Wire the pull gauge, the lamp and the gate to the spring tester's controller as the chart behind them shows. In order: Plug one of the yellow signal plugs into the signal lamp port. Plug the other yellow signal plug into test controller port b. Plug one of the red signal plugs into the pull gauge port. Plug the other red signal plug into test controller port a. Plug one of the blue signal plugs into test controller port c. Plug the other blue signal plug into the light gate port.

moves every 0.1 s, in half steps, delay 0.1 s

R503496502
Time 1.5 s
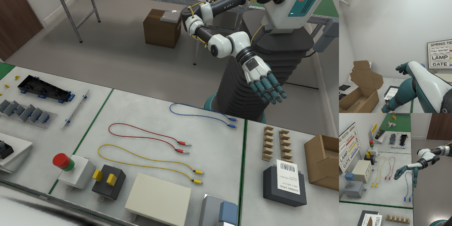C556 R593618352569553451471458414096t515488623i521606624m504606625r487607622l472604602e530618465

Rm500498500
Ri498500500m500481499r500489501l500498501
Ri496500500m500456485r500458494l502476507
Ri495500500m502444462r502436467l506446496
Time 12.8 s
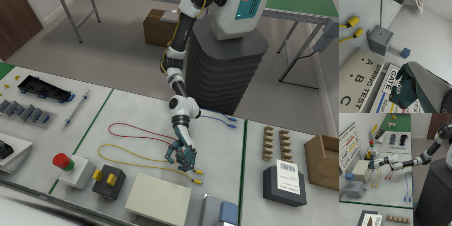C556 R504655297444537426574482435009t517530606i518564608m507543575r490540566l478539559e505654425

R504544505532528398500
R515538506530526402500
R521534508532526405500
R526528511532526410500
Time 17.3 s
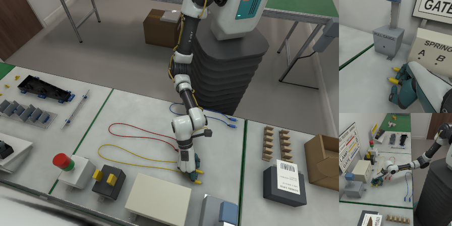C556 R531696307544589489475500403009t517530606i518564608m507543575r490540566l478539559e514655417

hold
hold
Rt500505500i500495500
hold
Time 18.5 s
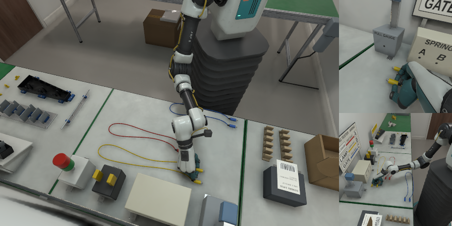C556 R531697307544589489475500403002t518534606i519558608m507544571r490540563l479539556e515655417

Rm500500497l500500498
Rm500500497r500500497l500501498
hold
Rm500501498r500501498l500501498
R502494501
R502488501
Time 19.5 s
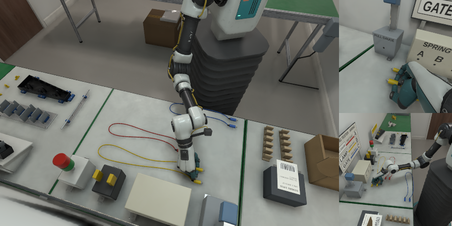C556 R529693308544589488474500403002t518534606i519558608m507545566r490542558l478541553e510654419

R408452527494536483500
R397460530492542482500
R394466530491544483500t500503499m500500499
R395472529492544486500i500496498
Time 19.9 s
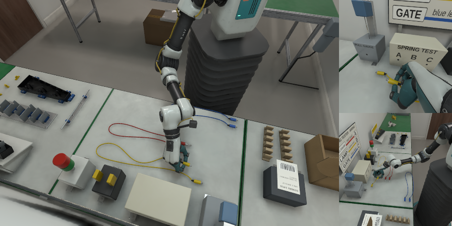C556 R512685312549583474453500412002t518534606i519558608m507545566r490542558l478541553e492649428

R398476528493544489500t500502499i500497498
R401480526493542491500t500503498m500500499
R404484525494540494500t501504498i501496498r499501499l500501499
R401486526496542495500t500505497i501495497m500500498
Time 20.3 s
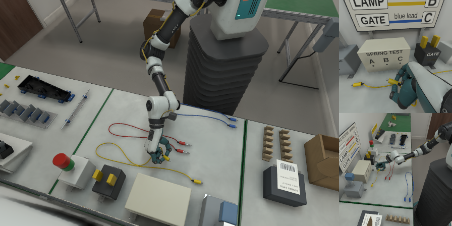C556 R495681316546579459433500425003t518534606i518558608m507545565r490542558l478541553e480641435

R394488526498546496500i501494497r500501498l500501499
R387490526497548498500t500506497
R377492527500552500500i502493496
R367494529503558502500t501507497i502492496
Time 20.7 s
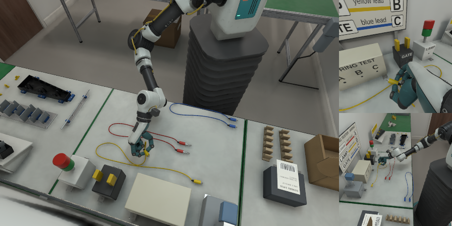C556 R472679321532577445413501450002t518534606i518558607m507545563r490543556l478542551e465627439

R361496527508562502500
R359498526511564504500
R359504524517564503500
R358510521522568502500
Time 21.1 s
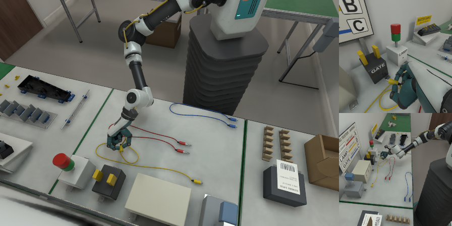C556 R444679326508580441401501487002t518534606i520557607m507545563r490543556l478542551e461620435

R373518516526564499500
R401526507527556497500
R436528499523542497500
R467528492515526497500
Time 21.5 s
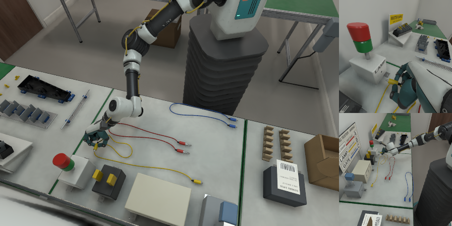C556 R420683329488588455403500525002t518534606i520557607m507545563r490543556l478542551e470629421

R489520491508512498500
hold
Rt501505498i500495498m500501500l500500499
Rt501503499i499497499l501500500
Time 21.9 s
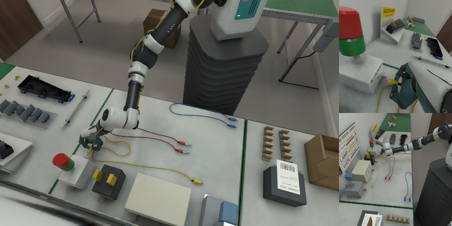C556 R417687328486591460406500533002t518534606i520557607m507545563r490543556l478542551e475632415

Rm500500501r500499501
Rm500499502l501499501
hold
hold
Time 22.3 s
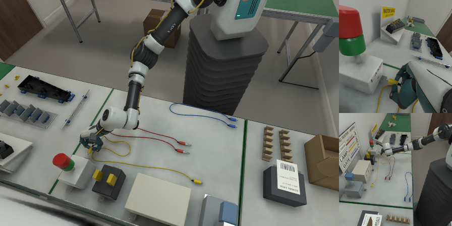C556 R417687328486591460406500533002t518534606i518558608m507544565r490542557l479541552e475632415

R504496500
hold
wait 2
R500496493499498502500
R497498485497496501500
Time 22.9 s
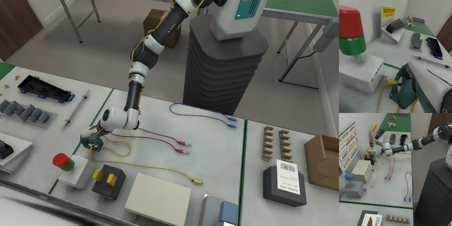C556 R417687328486591460406500533002t518534606i518558608m507544565r490542557l479541552e475632415

R496498479497494501500
R496498479497496501500
R497496482
R497496485
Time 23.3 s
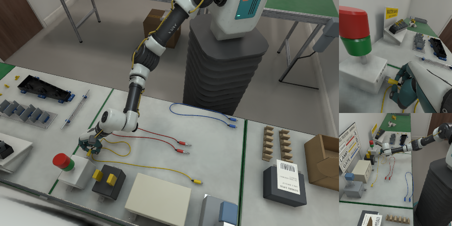C556 R416687324487590459405500531002t518534606i518558608m507544565r490542557l479541552e477633411

R497494489
R500494493
R502496497
R502496497
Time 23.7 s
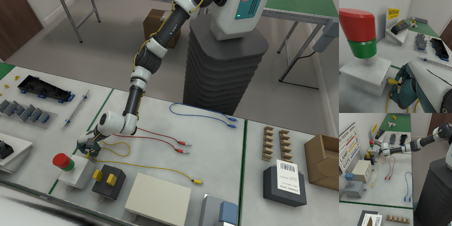C556 R416687322487590458405500531002t518534606i518558608m507544565r490542557l479541552e479633408

Rt500504498i501496498l500500501
Rt500505498i501495498m500500499l500501500
Rt501506498i501494497m500501499
Rt501506497r499501499l500501499
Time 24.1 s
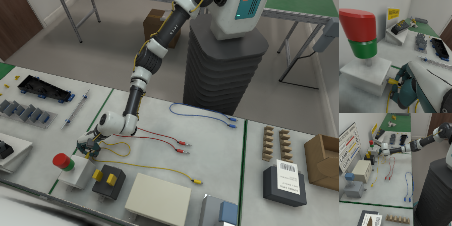C556 R416687321487590458405500531002t517534606i518558608m507544565r490542557l478541552e479633408

Rt501507497i501493496m500501499
Rt502513493i503487492m500500501
R502496497t503521488i504480487r500499501l501499501
R502496497502500501500t504523485i505478484m500499500r500499500l501499500
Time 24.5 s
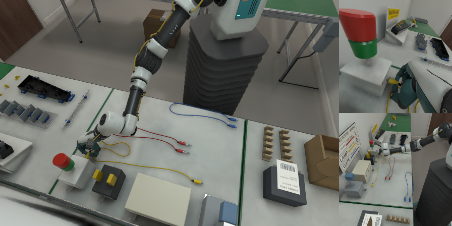C556 R416687321487590458405500531001t517535605i518558607m507545564r489543556l478542551e479633407

R503494495t504523485m500500499
Rr500501499l500501499
R500494496
R501494494m500500499
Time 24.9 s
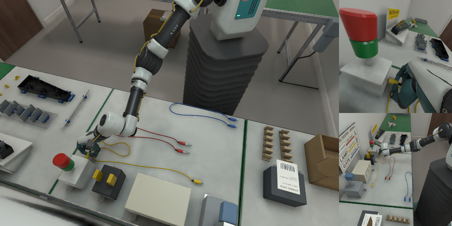C556 R416687321486590459405500531001t517536606i518558608m507545563r490543556l478542551e480633407

R502494492
R502494489
R501494487
R502494485
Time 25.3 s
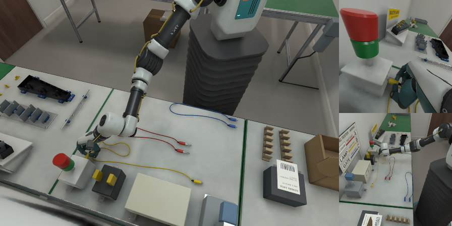C556 R415687321486590459405499531001t517536605i518558608m507545563r490543556l478542551e480633406

R503494483
R504492481
R504490481
hold
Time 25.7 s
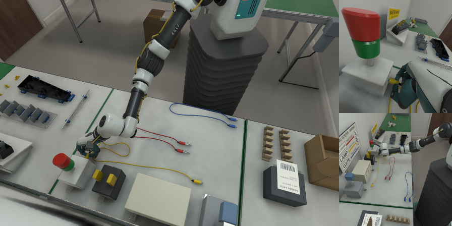C556 R415687320486590459405499531000t517536605i518558608m507545563r490543556l478542551e482633403

R504494486
hold
hold
R503494490
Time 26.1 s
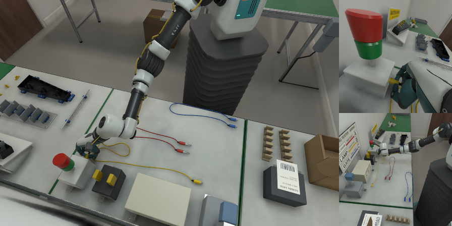C556 R415687319486590460405499531000t517536605i518558608m507545563r490543556l478542551e482633403

R502494497
R501494503
R502494508500498500500
R502494508
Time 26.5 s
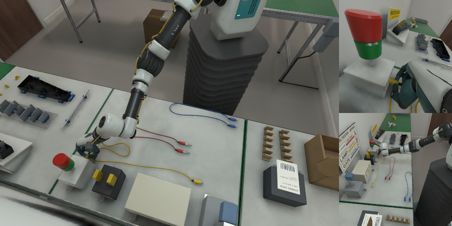C556 R415687319486590459405500531000t517536605i518558608m507545563r490543556l478542551e481633404

Rt504521487i505479485
Rt503519489i504480487r500500499
Rt502515492i503484490
Rt503517490i504482488
Rt502514492i503485491
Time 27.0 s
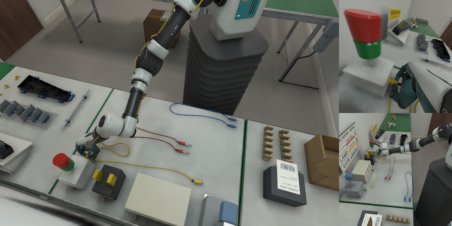C556 R415687320487590459405500530001t518536606i519558608m507545563r490543556l478542551e480633405

R502496501t500505497i500494497
R500496500t500499500i500501500
Rt500497500i500503500
R502496501t500495502i500505500
Rt500494500i499506499m500499505r500497503l500498503
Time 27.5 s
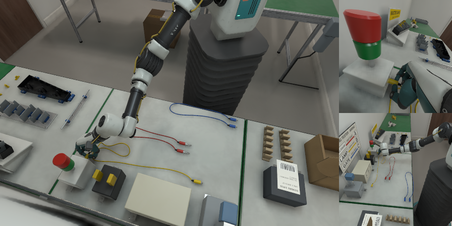C556 R415687320487590459405500530004t518533606i518560608m507545563r490543555l478542551e481633405

R505494503m500499506r500498506l501497505
R513480505t500499499m500500506r500499505l500499503
R524462507497500501500i500500501m499500506r500500503l501499505
R548452505492494502500i500499500m499500505r500500502
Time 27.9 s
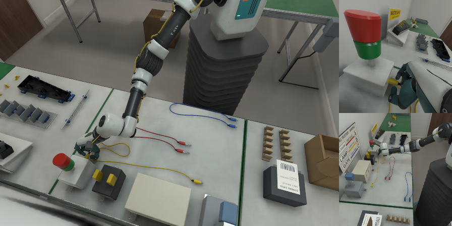C556 R416686320487590459405500530011t518528606i518565607m507544569r490541561l478540555e479633407

R575452502485486503500t500501500m500499504r500500502l501499504
R609462497480470502500m500500502r500500502
R631466494476454502500r500500502
R646478488475444499500m500500501r500500502
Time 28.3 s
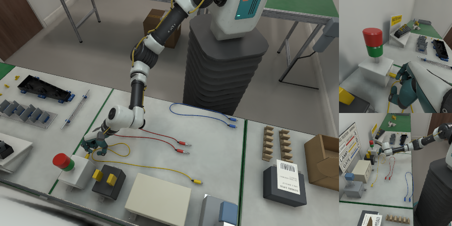C556 R431678319490586449402500519010t518529606i518564607m506543573r490541563l479539559e473632422

R650486486479438497500m500500501r500500502
R650494482484436495500
R651498480487434495500
R651502475491434495500
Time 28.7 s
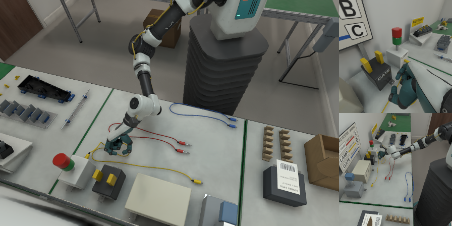C556 R455676317510579440401501485009t518530606i518564607m506543574r490541565l479539559e471633430

R650508474495434497500
R641510474498436499500
R626512475502440501500
R615512475502444504500
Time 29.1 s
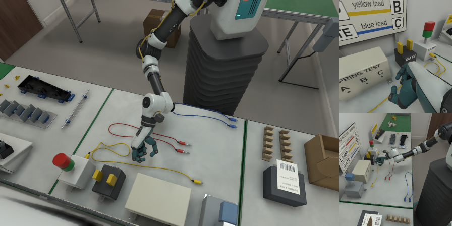C556 R486677312538577448418502443009t518530606i518564607m506543574r490541565l479539559e482642432

R607514472503448506500
R598518472504450509500
R592522470507450511500
R580524470506454513500
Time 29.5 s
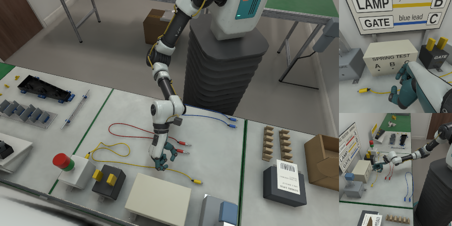C556 R504680308548579463438501422009t518530606i518564607m506543574r490541565l479539559e491648427

R568524471505460512500
R546524474504472509500
R529522478503480506500
R514512488
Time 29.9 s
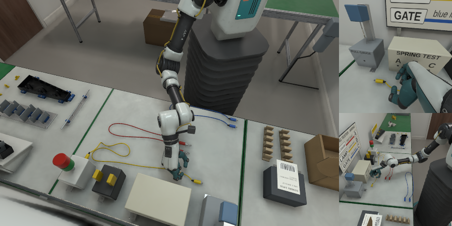C556 R518686303550584480461501408009t518530606i518564607m506543574r490541565l479539559e502651416

hold
R502498501499500502500
hold
hold
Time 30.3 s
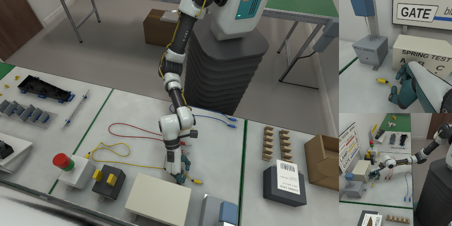C556 R518688302550585481464500407009t518530606i518564607m506543574r490541565l479539559e503651415

R516498493501498503500
R530502485500494504500
R544508477502488508500
R546516476503484511500
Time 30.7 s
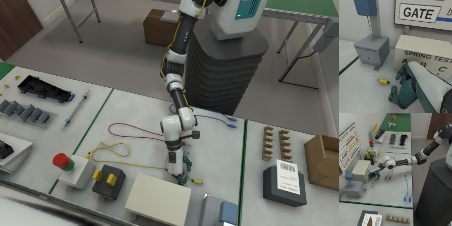C556 R522689300548586483466500406009t518530606i518564607m506543574r490541565l479539559e508651411

R540520479503486511500
R529522487502490508500
R516520496501494505500
R506514501
